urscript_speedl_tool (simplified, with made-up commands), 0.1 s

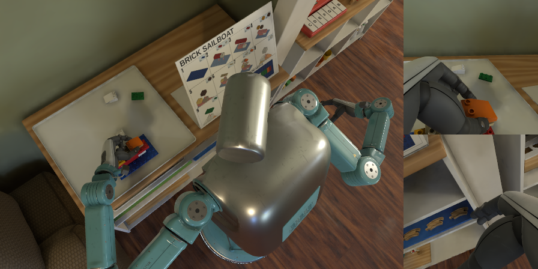R 555 1085 504, -75 55 -36, -15 40 91, 96, tips 15 -12 123, 21 106 124, 4 106 125. L -175 928 316, 59 64 48, 63 0 -78, 15, tips 15 -25 124, 15 -66 125, 7 -45 63. Base. Camera 1823, 5 93 36, 100 -6 0

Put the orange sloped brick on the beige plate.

right: speedl(in_tool([0.000, 0.000, 0.000, 0.00, 0.00, 0.00]), a=5)
right: rq_move(0)
right: set_thumb([0.000, 0.000, 0.000])
right: set_index([0.000, 0.000, 0.000])
right: set_middle([0.000, 0.000, 0.000])
left: speedl(in_tool([-0.007, -0.004, 0.001, 0.00, -0.06, 0.01]), a=5)
left: rq_move(254)
left: set_thumb([0.000, 0.000, 0.000])
left: set_index([0.000, 0.000, 0.000])
left: set_middle([0.000, 0.000, 0.000])
set_base([0.000, 0.000, 0.00])
